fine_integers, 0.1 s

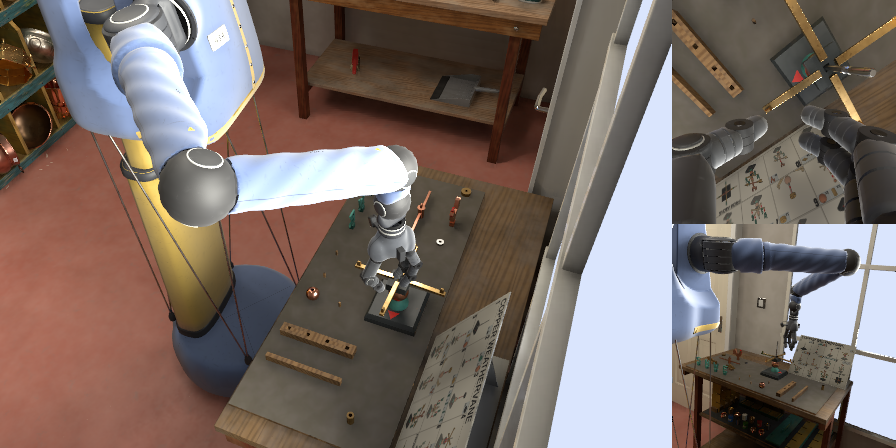R 676 -343 236, 2 2 -100, 70 71 2, 34, tips 0 -29 176, 15 27 178, -15 28 178. Base. Camera 887 -1279 1413, -24 66 -72, 95 32 -3
67591,-34307,23603,11938,28952,317,3420,0,-2931,17625,1517,2726,17840,-1517,2753,17797,0,0,0

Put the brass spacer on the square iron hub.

67160,-39171,20725,7541,30435,304,3413,0,-2940,17623,1517,2733,17835,-1517,2725,17790,-2,-1,-4
